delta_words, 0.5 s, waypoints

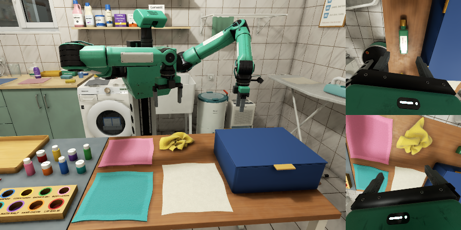R -24 315 904, 0 100 0, 90 0 45, 110. L 357 385 1021, 0 100 1, -7 1 -100, 70. Base. Camera 1391, 0 39 92, 100 0 0

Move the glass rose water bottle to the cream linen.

R right 0 tipaway 0 L left 3 down 148 ccw 11
